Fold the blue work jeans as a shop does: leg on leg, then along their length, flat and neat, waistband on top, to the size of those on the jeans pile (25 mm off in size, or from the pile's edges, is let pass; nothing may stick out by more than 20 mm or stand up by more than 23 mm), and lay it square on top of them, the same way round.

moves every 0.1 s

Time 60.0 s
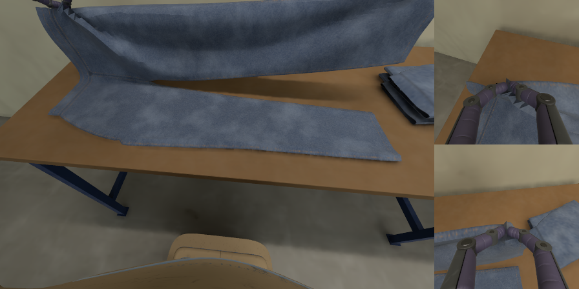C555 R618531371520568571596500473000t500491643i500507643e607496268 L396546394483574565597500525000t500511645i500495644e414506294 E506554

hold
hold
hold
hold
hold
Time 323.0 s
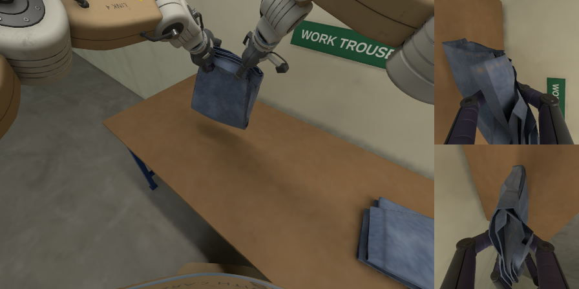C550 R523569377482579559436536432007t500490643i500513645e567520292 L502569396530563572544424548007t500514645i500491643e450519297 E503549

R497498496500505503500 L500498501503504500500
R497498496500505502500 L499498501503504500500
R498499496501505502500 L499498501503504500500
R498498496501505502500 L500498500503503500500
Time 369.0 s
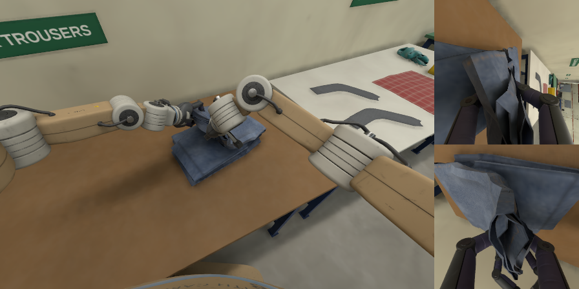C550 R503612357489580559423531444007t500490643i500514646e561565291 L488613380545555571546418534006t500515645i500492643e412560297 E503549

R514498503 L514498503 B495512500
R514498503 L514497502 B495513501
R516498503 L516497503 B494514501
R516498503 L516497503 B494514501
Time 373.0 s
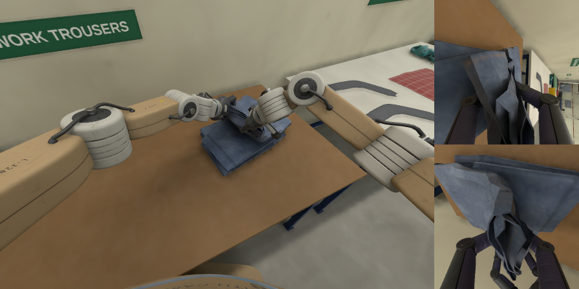C550 R532614367492579560424534445007t500490643i500514646e582566291 L518615390545555570546418534006t500514645i500492643e451561298 E503549

R493506495502500497500 L492505493499501500500
R492506494502500497500 L491505494
R492507494502500497500 L492506494499501500500
R491508494502500496500 L490507493
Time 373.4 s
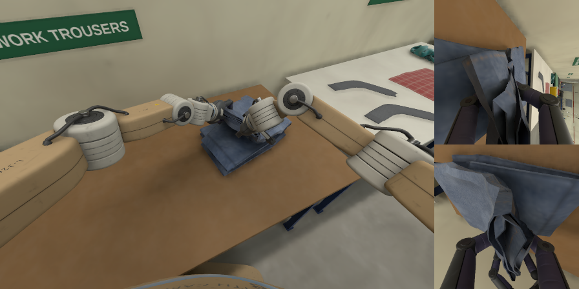C550 R530618365494578562425538446007t500490643i500514646e580568291 L515618389546556569547419535006t500514645i500492643e447562299 E503549

R491509494503500495500 L490508493499501500500
R491510494503500495500 L490509494499502500500
R490511493503500495500 L490510493
R490512493503500495500 L489511493499501500500
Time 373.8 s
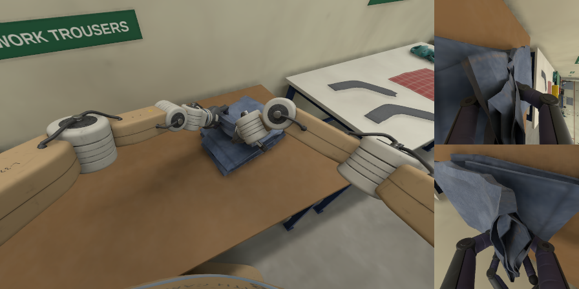C550 R525624363501575566429547448007t500490643i500514646e576571290 L511624387547557567548419535006t500514645i500492643e442565299 E503549

R491512494503500495500 L490511493499501500500
R491513494503500495500 L490511494499501500500
R491512494503501495500 L491511494499502500500
R492510495503501495500 L492510495
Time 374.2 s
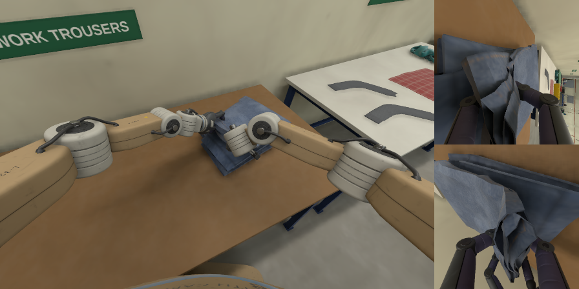C550 R522630361507572569432554451007t500490643i500514646e571572289 L507630385549558565548420535006t500514645i500492643e439568298 E503549

R493509495503500496500 L493508495499501500500
R494508495502500496500 L493507495
R495507496502500497500 L494507495499501500500
R495506496502500497500 L495506495499501500500
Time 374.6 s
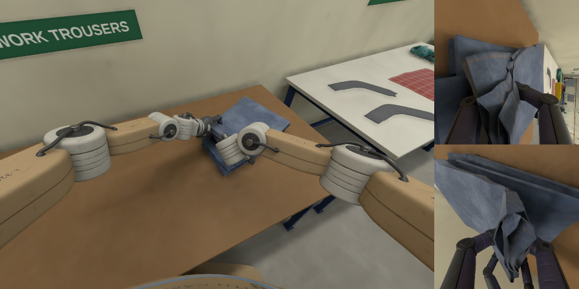C550 R519634360511569571435559452007t500490643i500514646e567573288 L505634384549559564549420536006t500514645i500491643e438570297 E503549

R496505496502500497500 L496505496499501501500
R496505496502500497500 L496504496
R496504496 L497503496499501500500
R497503497501500498500 L497502497
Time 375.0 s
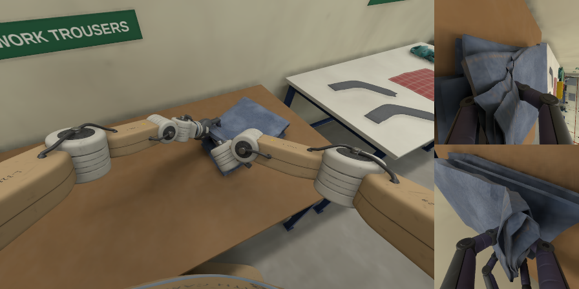C550 R518636360514567573437563454007t500490643i500514646e564574288 L503637383550560563549421536006t500514645i500491643e438571297 E503549

R498502497 L497502497
R498502497501500499500 L498501496
hold
L499500497
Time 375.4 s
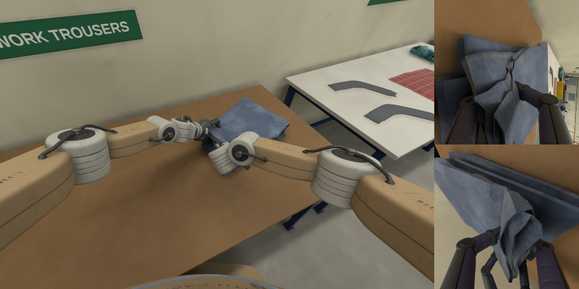C550 R517637360515566574438565455007t500490643i500514646e562574287 L503637383550560563549421536006t500515645i500492643e438571297 E503549

Ri500456468
hold
hold
hold
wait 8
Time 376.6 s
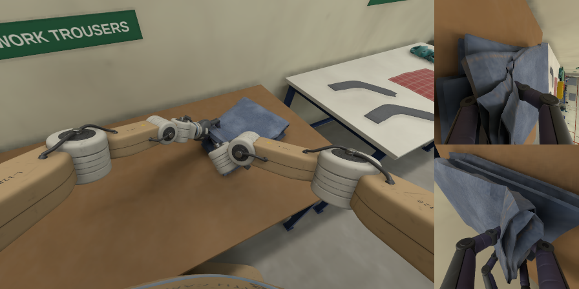C550 R517637360515566574438565455007t500490643i500514646e562574287 L503637383550560563549421536006t500515645i500492643e438571297 E503549

hold
hold
hold
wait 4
R499499498499500500500
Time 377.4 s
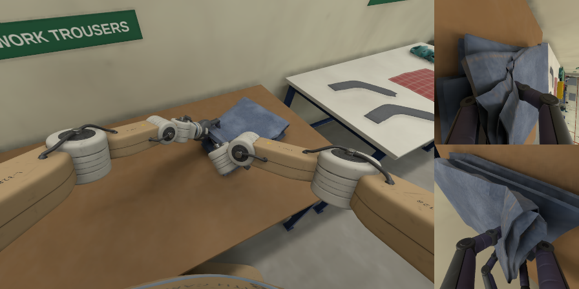C550 R517637360515566574438565455007t500491643i500514647e562574287 L503637383550560563549421536006t500515645i500492643e438571297 E503549

hold
hold
Ri500455467
hold
hold
hold
hold
hold
hold
hold
hold
hold
hold
hold
Rt500526485
hold
hold
hold
hold
hold
hold
Ri500454466
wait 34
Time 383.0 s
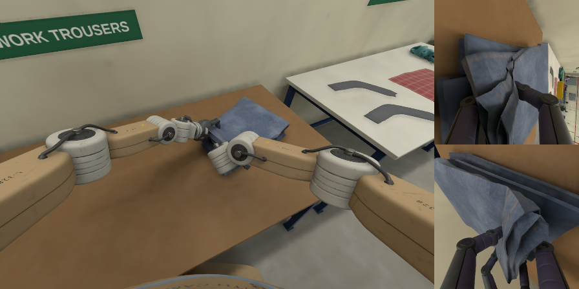C550 R517637360516566573439565455007t500492642i500515647e561574287 L503637383550560563549421536006t500514645i500492643e438571297 E503549

hold
hold
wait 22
Re503506497
Re506513494
